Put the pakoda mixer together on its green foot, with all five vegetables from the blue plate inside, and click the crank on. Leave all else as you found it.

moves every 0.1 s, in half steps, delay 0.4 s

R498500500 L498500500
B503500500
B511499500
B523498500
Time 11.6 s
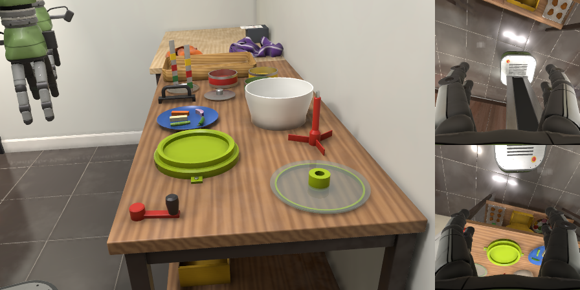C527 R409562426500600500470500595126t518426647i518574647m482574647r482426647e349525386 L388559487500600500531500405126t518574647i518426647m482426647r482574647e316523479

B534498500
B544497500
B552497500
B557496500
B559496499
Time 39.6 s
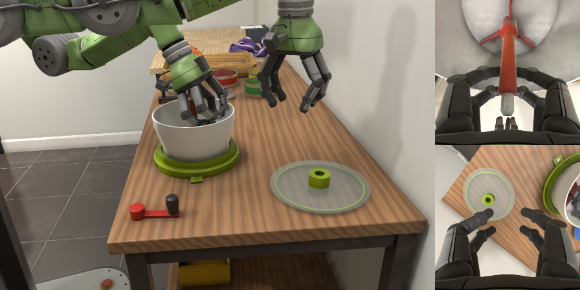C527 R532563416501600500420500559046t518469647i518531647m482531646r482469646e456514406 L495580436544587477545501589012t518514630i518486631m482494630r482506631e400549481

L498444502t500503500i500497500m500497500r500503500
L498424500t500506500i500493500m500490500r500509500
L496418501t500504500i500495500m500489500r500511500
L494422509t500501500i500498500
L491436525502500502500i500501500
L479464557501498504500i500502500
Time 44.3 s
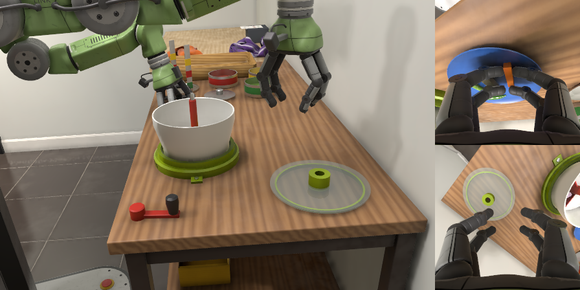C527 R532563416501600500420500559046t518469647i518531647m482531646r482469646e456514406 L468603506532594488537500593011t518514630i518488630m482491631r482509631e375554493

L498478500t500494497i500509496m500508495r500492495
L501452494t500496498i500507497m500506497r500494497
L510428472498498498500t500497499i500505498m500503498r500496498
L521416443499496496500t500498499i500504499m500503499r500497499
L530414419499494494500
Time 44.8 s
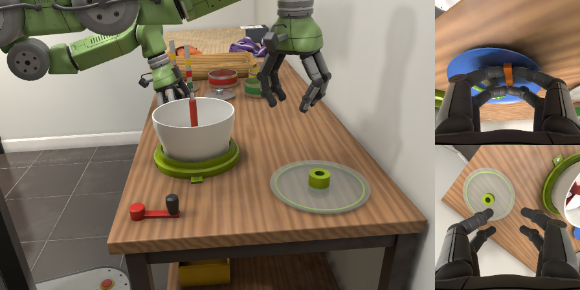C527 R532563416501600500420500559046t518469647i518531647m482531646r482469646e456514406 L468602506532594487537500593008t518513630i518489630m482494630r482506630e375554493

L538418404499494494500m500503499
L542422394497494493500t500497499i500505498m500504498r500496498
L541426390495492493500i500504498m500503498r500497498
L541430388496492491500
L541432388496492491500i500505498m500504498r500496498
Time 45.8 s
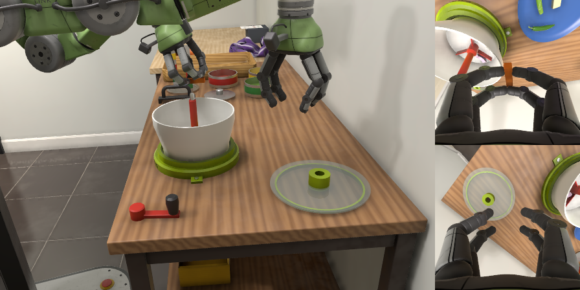C527 R532563416501600500420501559046t518469647i518531647m482531646r482469646e456514406 L485565465542590490526499596008t518513631i518489630m482494630r482506630e392548489

L516528454497498495500m500505497r500494497
L506554481t500495497i500507496m500506496
L500566498498500498500i500508496m500507496r500493496
L497572505
L495572503t500495497
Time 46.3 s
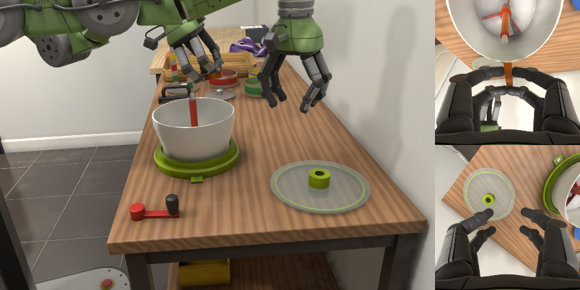C527 R532563416501600500420500559046t518469647i518531647m482531646r482469646e456514406 L495558440548587490521499598008t518513630i518489630m482494630r482506630e405542477

L497564503t500496498i500506497m500505497r500495497
L498552502t500498499i500504499m500503499r500498499
L498530502
hold
Li500504498
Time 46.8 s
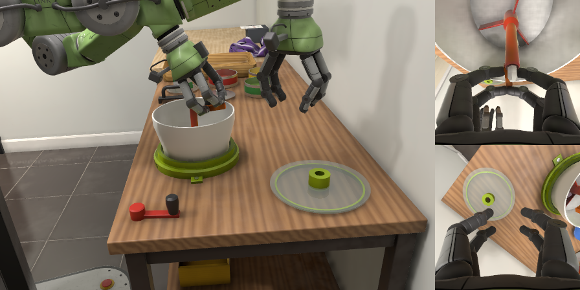C527 R532563416501600500420500559046t518469647i518531647m482531646r482469646e456514406 L495575438549587490521500598008t518513630i518489630m482494630r482506630e401547478

hold
Lt500498499i500503498m500502499
L498500502t500499500i500501500m500501500r500499500
L498502502t500501500i500499500m500499500r500501500
Li500499500m500499500
L498494502t500502500i500498500m500498500r500502500
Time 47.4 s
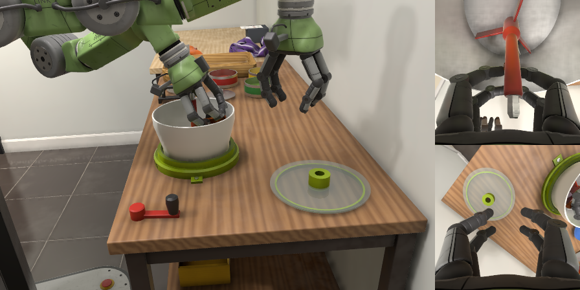C527 R532563416501600500420500559046t518469647i518531647m482531646r482469646e456514406 L495580438549587490521500598008t518513630i518489631m482494630r482506630e399549479

L498470502t500503500i500497500m500497500r500503500
L498442502t500506500i500494500m500493500r500508500
L498420502m500490500r500511500
L497414503t500502500
L493422513500498502500
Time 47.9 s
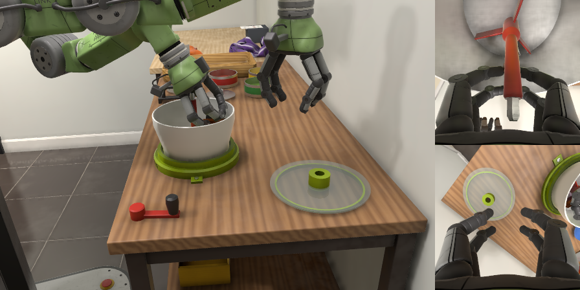C527 R532563416501600500420500559046t518469647i518531647m482531646r482469646e456514406 L495581438549587490521500598011t518514631i518487631m482492631r482507630e399549479

L485440530497496503500
L471472565495492505500m500499500
L458502597494488509500
L452524616494486511500
L449536620492484510500
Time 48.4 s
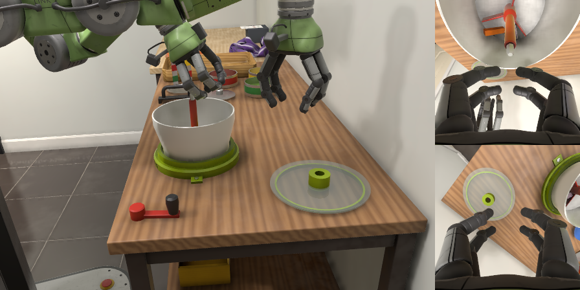C527 R532563416501600500420500559046t518469647i518531647m482531646r482469646e456514406 L495563439549587490520500598022t518520631i518481631m482482631r482519631e404545477

L449546620492484510500
L450554618494484511500
L450560614494484511500
L453564611494486511500
L458570599496486509500e451506510
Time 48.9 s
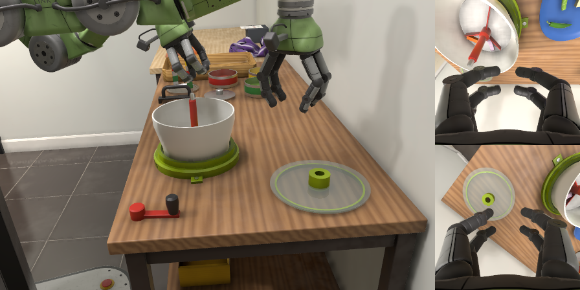C527 R532563416501600500420500559046t518469647i518531647m482531646r482469646e456514406 L486562459545589489512506599022t518519631i518481631m482481631r482519631e394548487

L463572584496488507500
L474568552499492506500
L487554524
L497530505
hold
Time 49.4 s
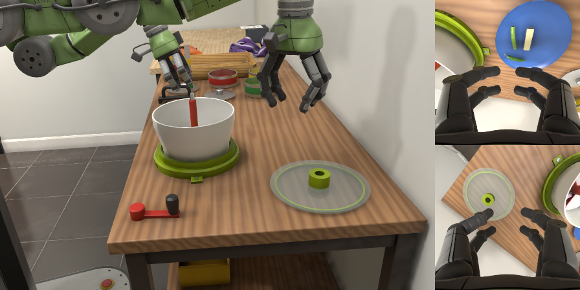C527 R532563416501600500420500559046t518469647i518531647m482531646r482469646e456514406 L473579491537592488496515599022t518519631i518481631m482481631r482519631e379552493

hold
hold
L503514497494504499500t500501500i500498500m500498500r500501500
L506532493490506498500
L503542495492506498500
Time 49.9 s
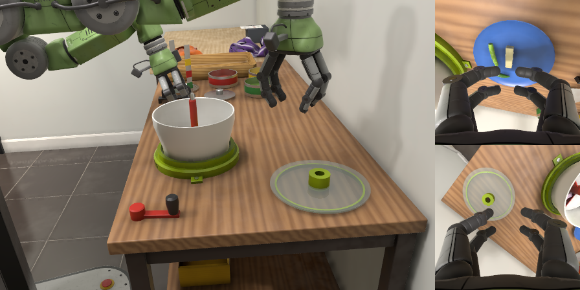C527 R532563416501600500420500559046t518469647i518531647m482531646r482469646e456514406 L470590499535593488493515599022t518519631i518481631m482481631r482519631e375553493

L501542496i500500499
L500536498
L498528500498500500500
L496514499
hold
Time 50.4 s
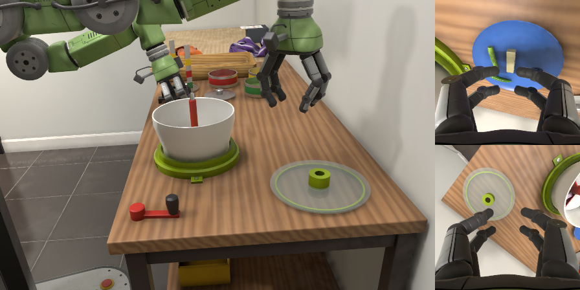C527 R532563416501600500420500559046t518469647i518531647m482531646r482469646e456514406 L471596497535592483496520598025t518520631i518479631m482480631r482520631e375554493

L496502499
L498502500t500501500
R497500495 Lt500498500i500502500m500503500r500497500
R497506475500506500500 Lt500496500i500505500m500505500r500495500
R497512448500512500500 Lt500496501m500505500r500495500
